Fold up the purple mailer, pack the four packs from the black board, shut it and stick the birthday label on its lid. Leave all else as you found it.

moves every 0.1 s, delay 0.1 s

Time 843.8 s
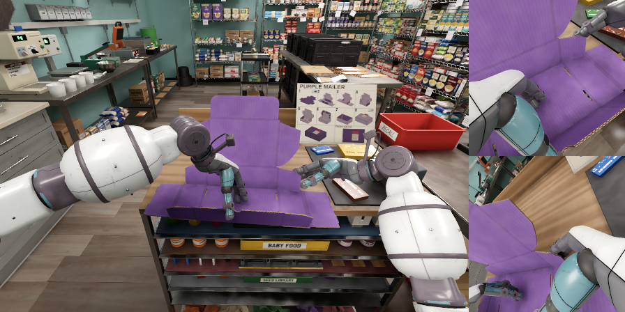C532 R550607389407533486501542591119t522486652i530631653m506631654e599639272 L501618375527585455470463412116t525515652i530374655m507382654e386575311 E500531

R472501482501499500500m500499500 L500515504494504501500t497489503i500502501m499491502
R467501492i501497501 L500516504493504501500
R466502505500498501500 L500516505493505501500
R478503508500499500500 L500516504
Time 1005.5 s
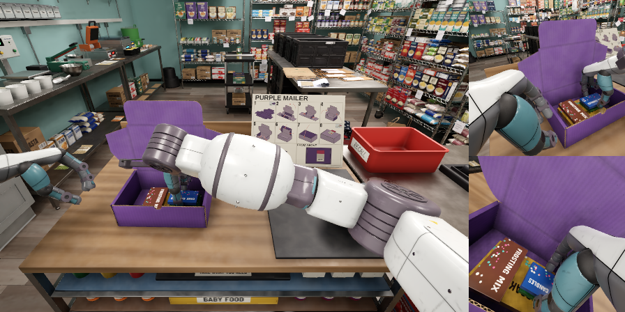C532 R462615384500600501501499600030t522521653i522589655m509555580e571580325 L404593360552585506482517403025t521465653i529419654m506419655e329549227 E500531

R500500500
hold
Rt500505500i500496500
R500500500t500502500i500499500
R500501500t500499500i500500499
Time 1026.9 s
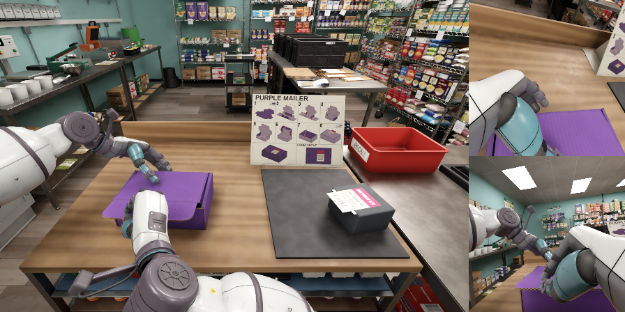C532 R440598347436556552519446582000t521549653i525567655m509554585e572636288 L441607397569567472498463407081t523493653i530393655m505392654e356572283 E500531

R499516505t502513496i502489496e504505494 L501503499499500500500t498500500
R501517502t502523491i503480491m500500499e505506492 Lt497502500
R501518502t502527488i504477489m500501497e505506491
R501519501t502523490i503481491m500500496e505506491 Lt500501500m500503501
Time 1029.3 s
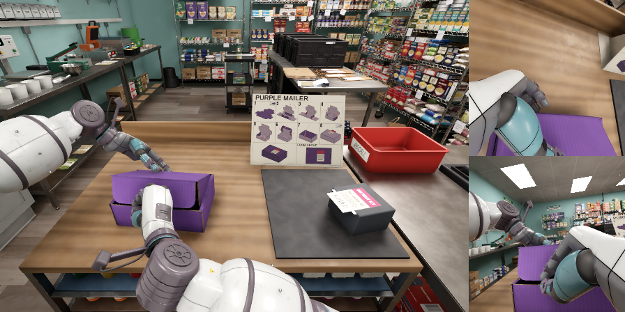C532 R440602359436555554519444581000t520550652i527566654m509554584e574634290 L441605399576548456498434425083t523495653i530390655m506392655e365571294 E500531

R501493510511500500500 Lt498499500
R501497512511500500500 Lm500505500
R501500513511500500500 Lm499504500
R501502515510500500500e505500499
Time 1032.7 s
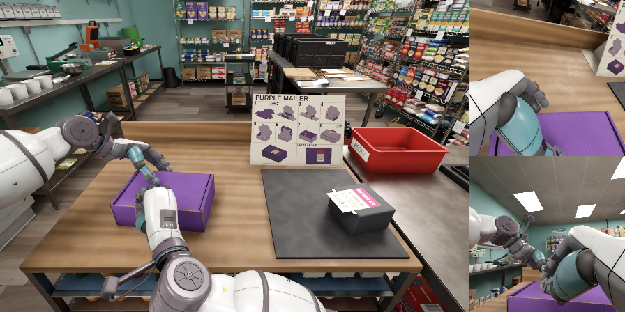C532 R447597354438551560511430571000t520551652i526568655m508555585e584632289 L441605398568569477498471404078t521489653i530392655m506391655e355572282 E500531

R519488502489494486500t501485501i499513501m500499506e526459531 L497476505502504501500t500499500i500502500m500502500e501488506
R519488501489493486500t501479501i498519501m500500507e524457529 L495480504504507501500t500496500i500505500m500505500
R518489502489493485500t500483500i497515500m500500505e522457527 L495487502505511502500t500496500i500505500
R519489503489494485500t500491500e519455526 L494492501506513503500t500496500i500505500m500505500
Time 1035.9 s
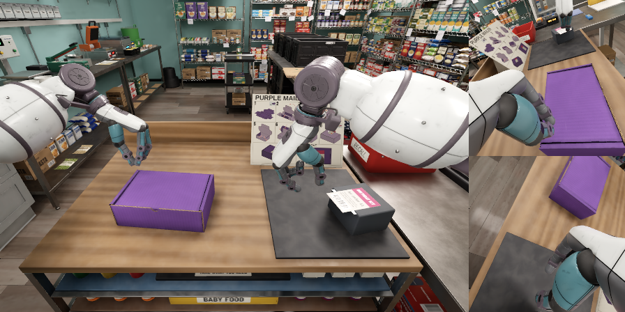C532 R550591366557582503419556520020t521530653i522587655m509554593e630557303 L425593396506598479403500474000t521448652i530436655m506438653e370565301 E500531

R528506501504491485500 Lt501496499i499505498m499500500
R525510501504492486500 Lt500501500i499501499m500498501
R522516500503493487500
R516527500502495491500
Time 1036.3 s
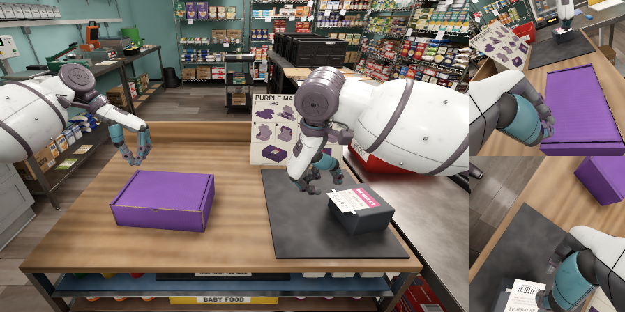C532 R562595367572568515430570514020t521530653i522587655m509554593e633556301 L425593396506598479403500474000t521450653i530435654m506437654e370565301 E500531

R510534501501497495500
R505526501501499497500
R502512500
hold
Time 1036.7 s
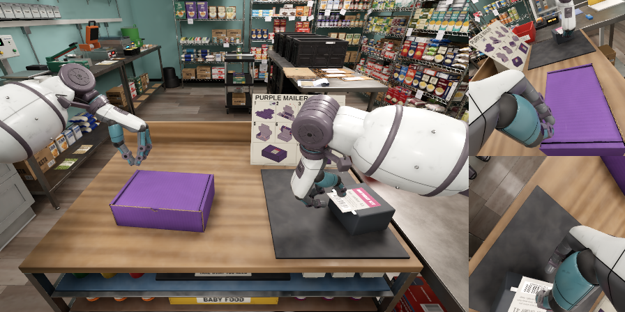C532 R565605367575564517434574513020t521530653i522587655m509554593e634560299 L425593396506598479403500474000t521451652i530435654m506437654e370565300 E500531

R500500500
hold
hold
hold
hold
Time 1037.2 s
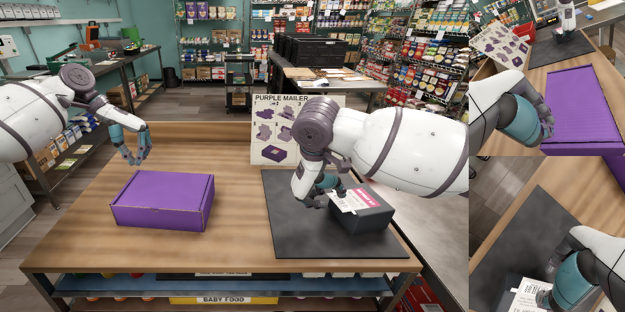C532 R565605367575564517434574513020t521530653i522587655m509554593e635560299 L425593396506598479403500474000t521451652i530435654m506437654e370565300 E500531

R505500500500499500500
R509500501
R511500502500499500500 Lt501498500
R511500503e507495494 Li500503500
R507500502
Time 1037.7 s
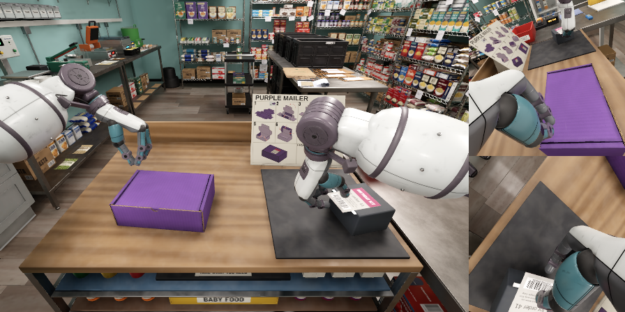C532 R569605368575564518434574512020t521530653i522587655m509554593e637559297 L425593396506598479403500474000t521450653i530435654m506437654e370565300 E500531

Li500503499
hold
R500500500t500503500i500495500
Rt500504500i501493500
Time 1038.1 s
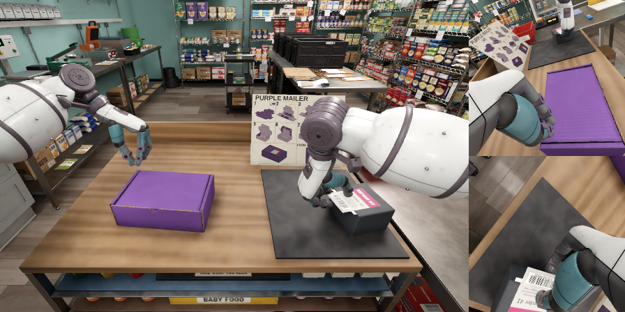C532 R570605368575564518434574512020t521530653i522587655m509554593e638559297 L425593396506598479403500474000t521451653i530436655m506437654e370565300 E500531

Rt500504500i501493500
Rt500504500i501493500
Rt500503500i501494500
Rt500503500i501493500
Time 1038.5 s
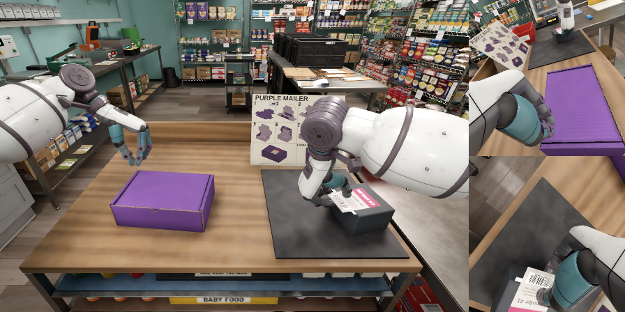C532 R570605368575564518434574512010t521535653i523578656m509554593e637559297 L425593396506598479403500474000t521451653i530436655m506437654e370565301 E500531

Rt500504500i501493500
Rt500504500i501493499
Rt500504500i501493499
Rt500504500i501495500
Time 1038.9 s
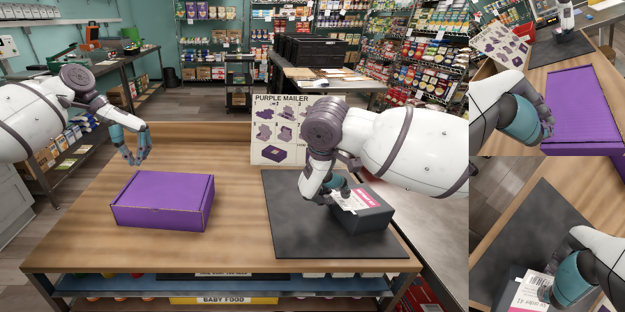C532 R570605368575564518434574512002t522539653i525569655m509554593e638559297 L425593396506598479403500474000t521451653i530436655m506437654e370565300 E500531

Rt500504500i500497500
Rt500504500
Rt500505500
Rt500501500i501497499
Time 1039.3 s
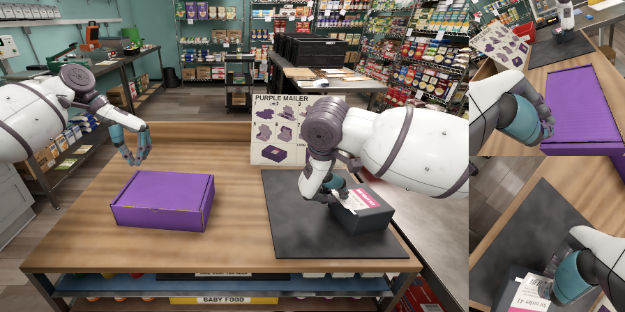C532 R570605368575564518434574512000t522544653i525563655m509554593e638559297 L425593396506598479403500474000t521451653i530436655m506437654e370565300 E500531

Rt500504499i501494498m500500499
Rt500507498i501491497m500500496
Rt501511497i501491497
Rm500500496
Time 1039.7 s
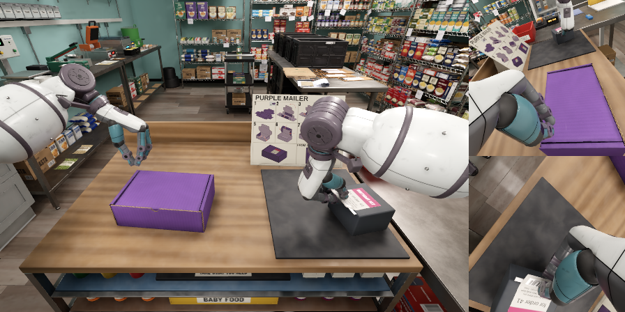C532 R570605368575564518434574512000t521543654i526560654m509554590e637559297 L425593396506598479403500474000t521451653i530436655m506437654e370565300 E500531

Rm500500496
Rm500500496
Rm500500496
Rm500500496
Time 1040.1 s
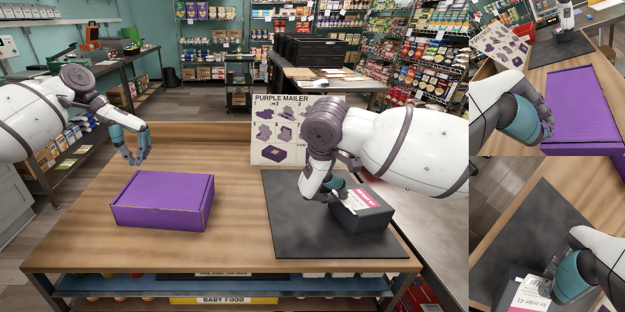C532 R570605368575564518434574512000t521544653i526560654m509555585e638559297 L425593396506598479403500474000t521451653i530436655m506437654e370565300 E500531

Rt501508497i501494498m500500496
Rt501505498i500497499m500500497
Ri500498499m500501499
R498495499t501505499m500500501
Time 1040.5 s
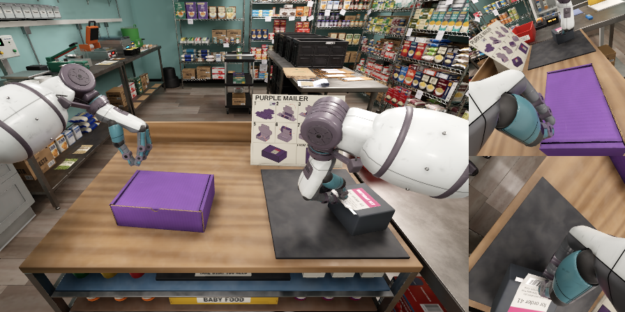C532 R570605368575564518434574512000t521544653i526560654m509555581e637559297 L425593396506598479403500474000t521451653i530436655m506437654e370565300 E500531

R495486499m500500502
R492473499500499500500m500500502
R489461499500498500500
R484459499500496500500m500500501
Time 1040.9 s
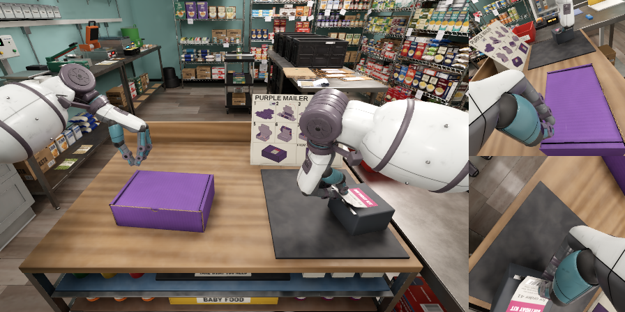C532 R568597368574564519433574511000t521543653i526559653m509555583e636555299 L425593396506598479403500474000t521451653i530436655m506437654e370565300 E500531

R476466499500494500500t502507498e487474514
R467476500500491499500t502508498i500499500e483471517
R459484500500488499500t502507498m500500499e478481519
R452491500500485499500t502506498e472492522
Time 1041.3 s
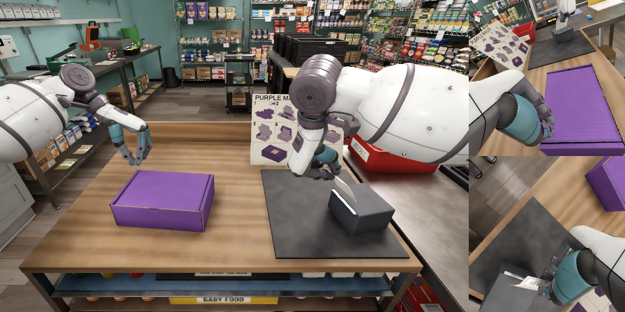C532 R556583368572564528433574504000t521544653i526560654m509555583e628545306 L425593396506598479403500474000t521451653i530436655m506437654e370565301 E500531

R449494501500484499500e469495523
R448496501500484499500m500500501
R448496501501483499500
R448498500501483499500
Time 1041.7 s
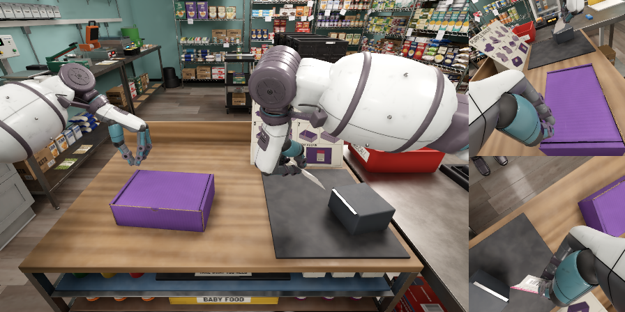C532 R533580369564562545435575488000t522544653i526560654m509555583e614544316 L425593396506598479403500474000t521451653i530436655m506437654e370565300 E500531

R449499500501484500500
R449500501501484500500e467497516
R450502502501483499500t502507498i501497499m500500499e465496515
R449502501501483499500e465498514
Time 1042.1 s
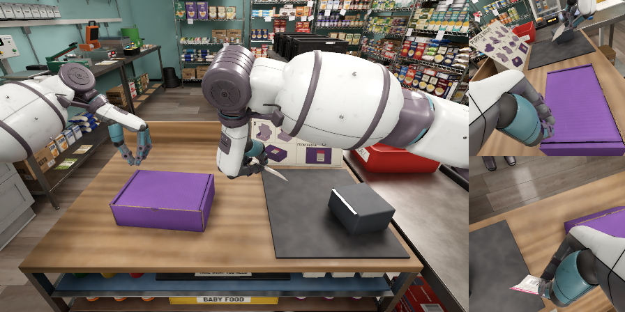C532 R510580370552561560441576474000t522544653i526560654m509555583e598543323 L425593396506598479403500474000t521451653i530436655m506437654e370565300 E500531

R449504501501483500500m500500498e467500512
R450504501501483500500t502508498i500496499
R450504501501483500500t502509497i500495498m500501498
R450506501501483500500t502510497i501494498m500501498
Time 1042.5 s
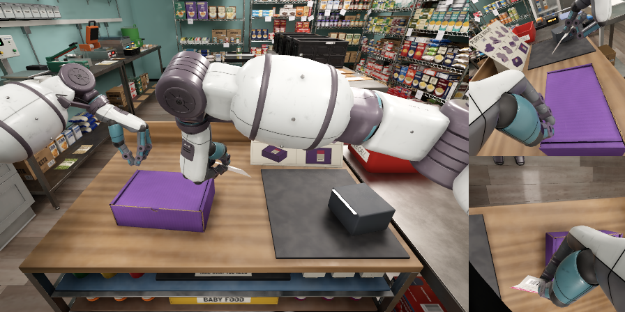C532 R487582371536559572450577461000t522544653i526560654m509555581e583543328 L425593396506598479403500474000t521451653i530436655m506437654e370565300 E500531

R450507502501483500500
R453510502501484500500i501493497m500500499
R457513502502485501500m500500499e473505504
R463519502502487501500e478507503
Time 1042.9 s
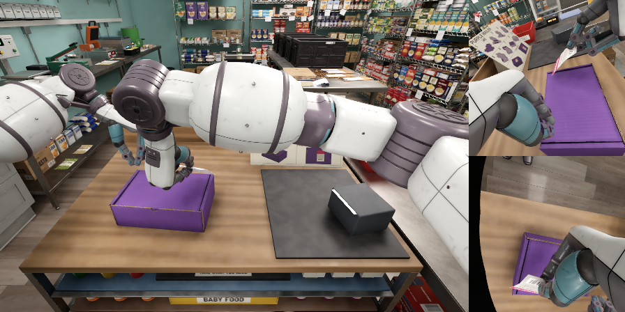C532 R465585372518559579461578451000t522545653i526561654m509556579e569545331 L425593396506598479403500474000t521451653i530436655m506437654e370565300 E500531

R471526501501490500500
R482527500500493500500
R492519501
R499514500
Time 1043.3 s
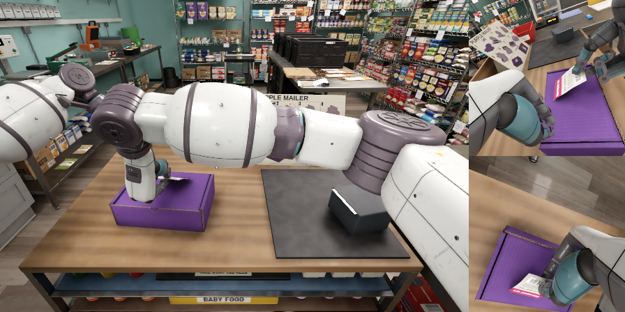C532 R454595373508558581468579448000t522545652i526561654m509556579e563550331 L425593396506598479403500474000t521451653i530436655m506437654e370565300 E500531

R501513499t502506499i501495499
R501510500500499501500t501503499i500497499m500500501
R500505500m500499503
hold
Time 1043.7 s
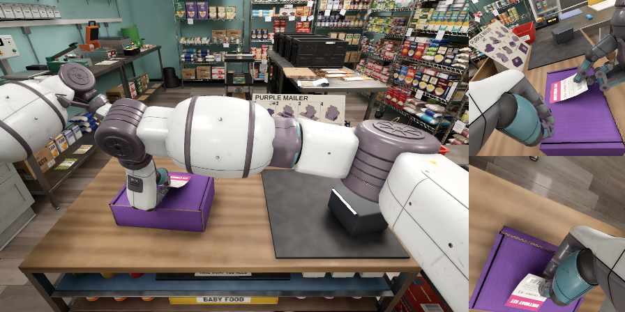C532 R454600373507557582468579447000t522545653i526561654m509556579e563553331 L425593396506598479403500474000t521451653i530436655m506437654e370565300 E500531

Rm500499503
hold
L510502497498502500500
L529505492494506501500
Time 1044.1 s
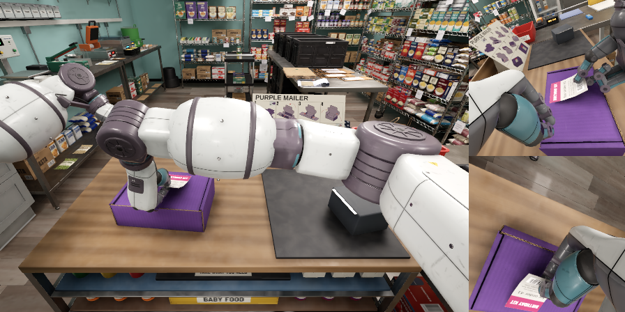C532 R454600373507558582468579447000t522545652i526561654m509555583e564553331 L425593396506598479403500474000t521451653i530436655m506437654e371565301 E500531

L543509489491509501500
L548511488490510501500
L546515487491508500500
R500500500 L543518487494505500500
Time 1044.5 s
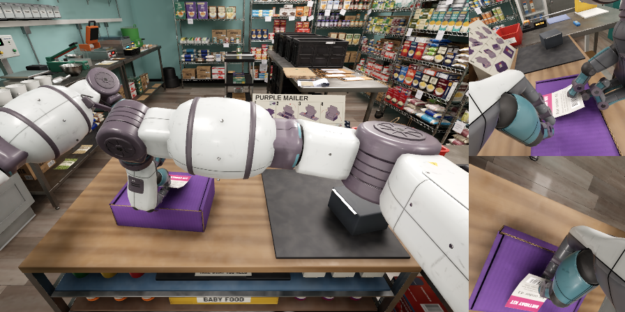C532 R454600373507558581468578447000t522545652i526561654m509555583e563553331 L443597390501594467401497487000t521451653i530436655m506437654e381569308 E500531

L533517490497503500500
L518513494
L506509497
L501504499t501493498i500505498m500500501
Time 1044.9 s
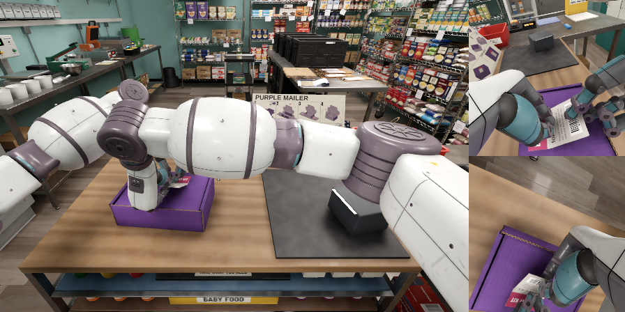C532 R454600373507558581468579447000t522545652i526561654m509555583e563553331 L454603387499593463400496492000t521451653i530436655m506439652e385573310 E500531

L499502500t502484494i499511496m500502500
L499503500t504475489i499517492m500505498
Lt504475490
hold
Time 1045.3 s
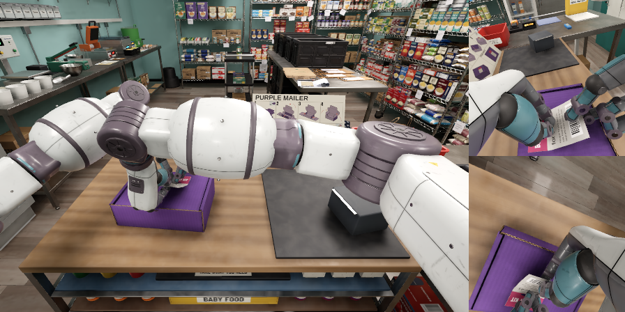C532 R454600373507558581468579447000t522545652i526561654m509555583e563553331 L455603387500593463400496491000t521448652i531437654m506440652e385573310 E500531

Lt504477490
L498503501499500500500
hold
hold
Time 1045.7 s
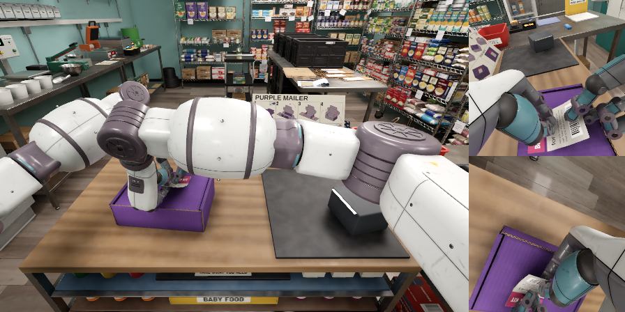C532 R454600373507558582468579447000t522545652i526561654m509555583e563553331 L455603387500593463400496492000t521447652i531437654m506440652e386573310 E500531

R500499500t501502500i500498500 L499503500t503480492i498514494m501503499
R500498500t501500500i500500501 Lt502488495i498509496m500501500
R500497501t500499500 Lt501495498i499504499m500498502
R499497500t500502499i500498499 Lt500502499i499499500m499496502
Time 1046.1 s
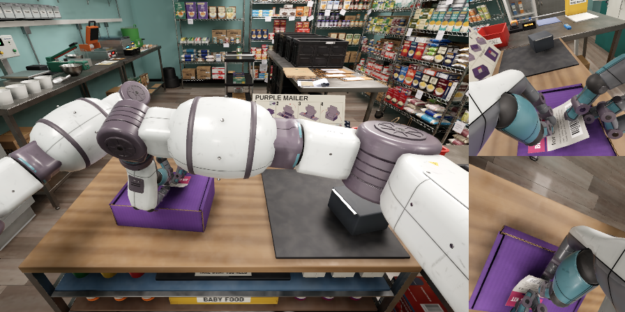C532 R454599373507558581468579447000t522544653i525562654m509555583e564552331 L455603387500593463400496492000t521448652i531437654m506440652e386573310 E500531

R499497499t500502500
R499497499t500499500i500499500
R500497499t500495500i500502499
R500497500t500490500i499510499m500500503 Lt500499500
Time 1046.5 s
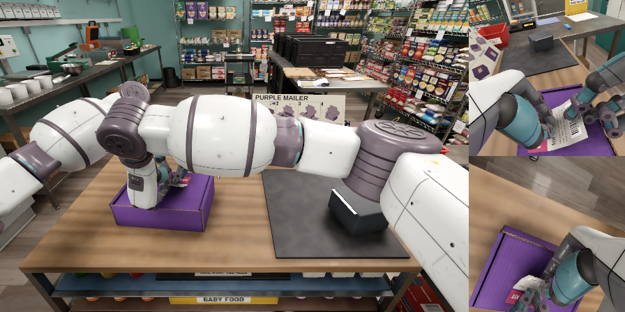C532 R454598373507558581468579447000t521544653i525564655m509555583e564552331 L455603387500593462400496492000t521451651i531436654m506440652e386573310 E500531

Rt500489500i498519499m500500506
Ri498519498m500500503
Rt500498500i498515498m500500503 Li500501500m500496503
Rt500501501i499508499m500500503 Lt500499500
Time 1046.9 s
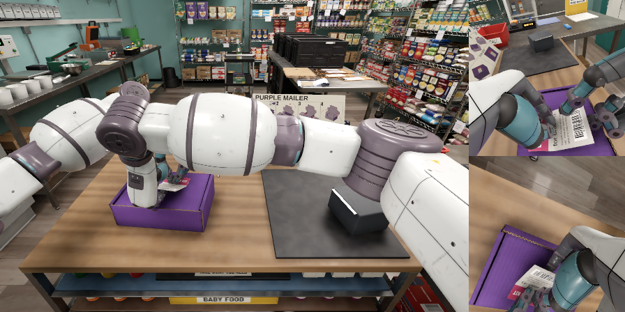C532 R454598373507557582468579447016t521533653i523584653m509554588e563552331 L455603387500593462400496492000t521451652i531436654m506440651e385573310 E500531

Ri499503500
Rt500502500i500499501m500500504 Lm500496503
Ri500497502 Li500501500
Ri500495502
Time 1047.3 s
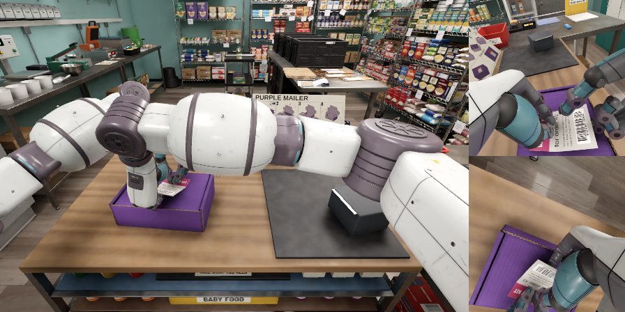C532 R454598373507557582468579447016t521535653i522589653m509554592e563552331 L455603387500593463400496492000t521451652i531436654m506440652e386573310 E500531

Ri500495501 Lt500498500i500502499
Ri500495500
R500500499i501495499
R500500497
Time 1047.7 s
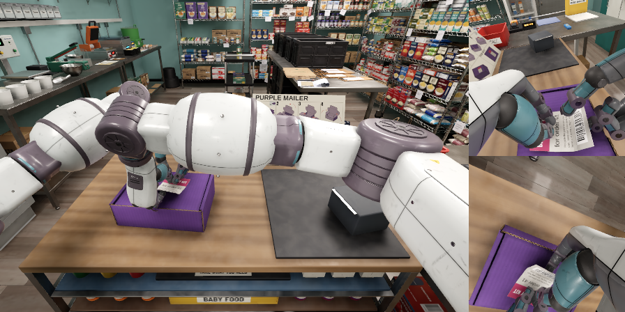C532 R454598373507558582468579447013t522535653i523584655m509554593e563552331 L455603387500593463400496492000t521451652i531436654m506440652e386573310 E500531

R500500497i500496500
R500501497 Li499502500
R500500496
R500500496
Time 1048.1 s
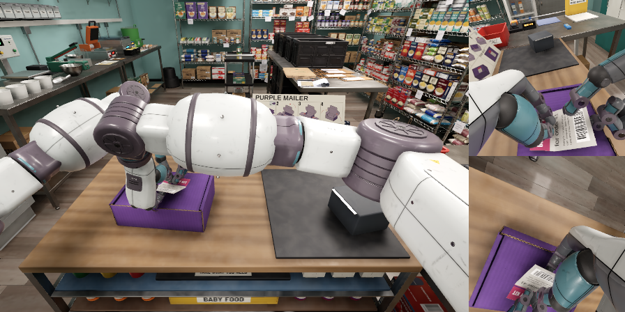C532 R454598371507557582468579447012t522535653i523580655m509554593e563552331 L455603387500593463400496492000t521451652i530436655m506441652e385573310 E500531

R500500501 L500500500
Li500502499
hold
hold
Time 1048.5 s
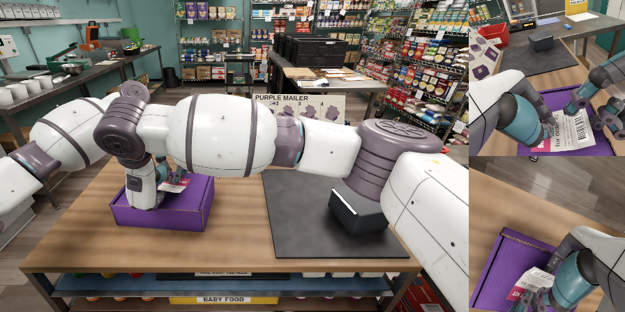C532 R454598371507558582468579447011t522535653i523579655m509554593e564552331 L455602387500593462400496492000t521451653i530437655m506439653e386573310 E500531

hold
Ri500501499
hold
Ri500502500 L499503500
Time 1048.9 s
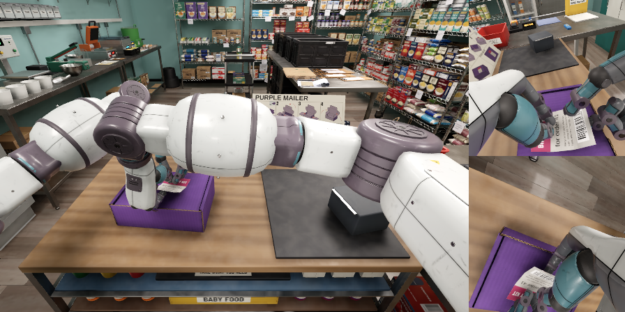C532 R454598371507558582468579447011t522535653i523579654m509554593e564552331 L455602387500593462400496492000t521451653i530437655m506439653e386573310 E500531

hold
L499504500
Ri499501500
hold
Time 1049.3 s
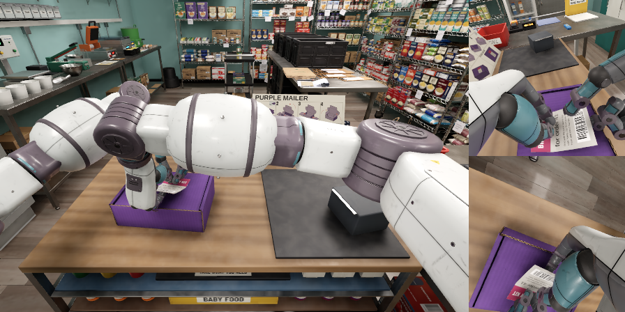C532 R454598371507558582468579447012t522535653i523581655m509554593e563552331 L455603387500593463400496492000t521451653i530437654m506440652e385573310 E500531

hold
hold
R499500500
R499500499i500501501
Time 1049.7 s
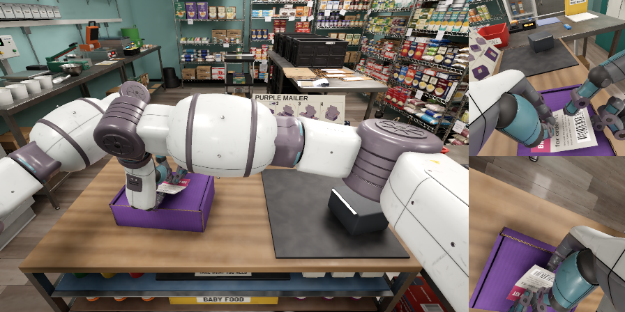C532 R454598371507558582468579447012t522535653i523581654m509554593e563552331 L455603387500593463400496492000t521451653i530437654m506440652e385573310 E500531

R499500497
R499500496
R499500496
R499500501i500499499 L500500500500500500500
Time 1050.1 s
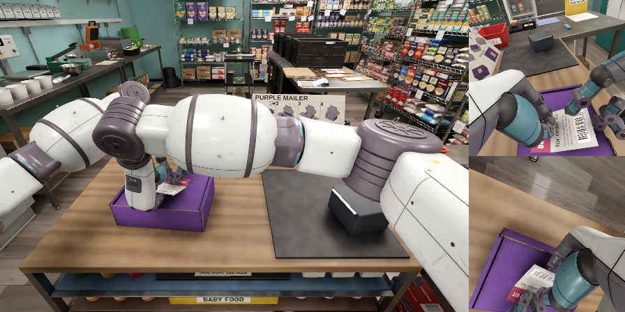C532 R454598370507557582468579447013t522535653i523582656m509554593e563552331 L455603387500593463400496492000t521451653i530437654m506440652e385573310 E500531

hold
Ri499499499
Ri499499500 Lm500498501
hold
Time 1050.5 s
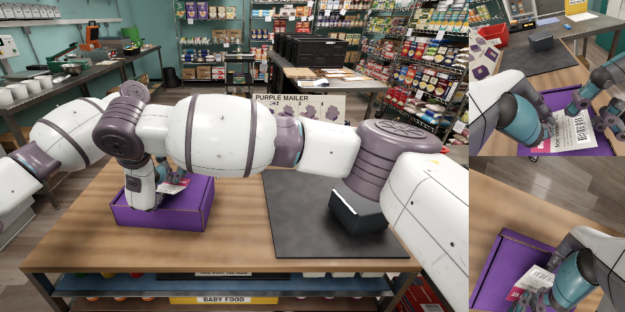C532 R454598371507558582468579447012t522535653i523581655m509554593e563552331 L455602387500593463400496492000t521451653i530437654m506439653e386573310 E500531

hold
hold
hold
Ri499500500 L499502500
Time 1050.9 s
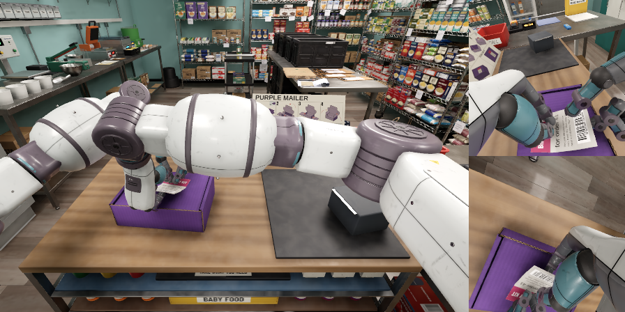C532 R453598371507558582468579447012t522535653i523580655m509554593e563552331 L455602387500593463400496492000t521451653i530437654m506439653e385573310 E500531

L499503500
hold
L499504500
hold
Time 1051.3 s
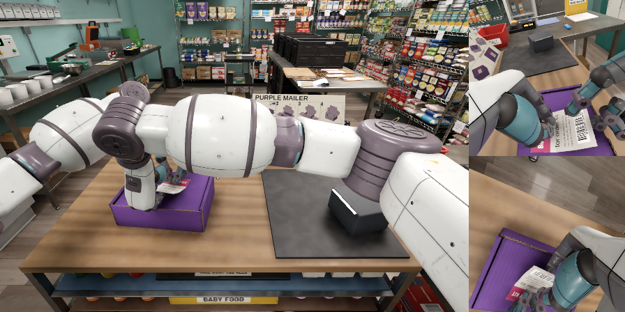C532 R453598371507558582468579447012t522535653i523581655m509554593e563552331 L455602387500593463400496492000t521451653i530437654m506439652e385573310 E500531

hold
hold
R500500499
R500500498
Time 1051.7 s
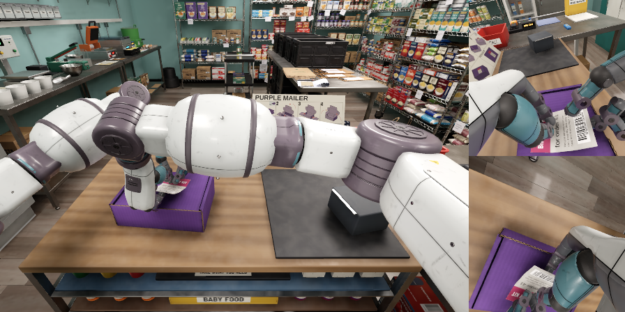C532 R453598371507558582468579447012t522535653i523581655m509554593e563552331 L455603387500593463400496492000t521451653i530437654m506439652e385573310 E500531

R500500496
R499500495
R500500501i500499499 L500500500500500500500
hold
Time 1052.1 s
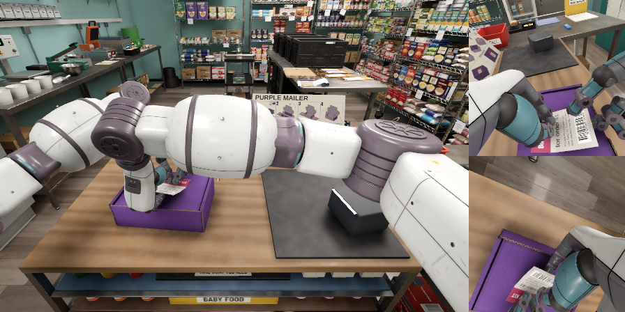C532 R453598369507557582468579447012t522535653i523581655m509554593e563552331 L455603387500593463400496492000t521451653i530437654m506439652e385573310 E500531

L500501501
hold
hold
hold
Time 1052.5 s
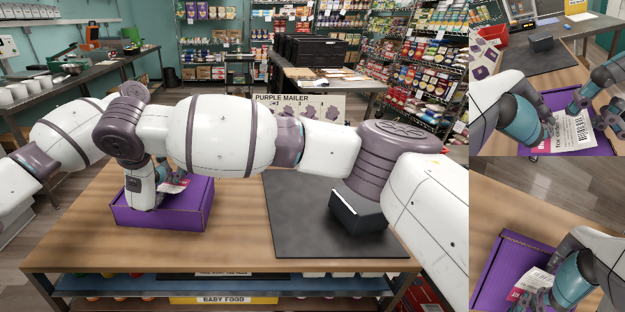C532 R454598370507558582468579447012t522535653i523580654m509554593e564552331 L455602387500593463400496492000t521451653i530437654m506439653e385573310 E500531

hold
L500502500
L500503500
L499503499
L499503499
L499503500
Lt500497500
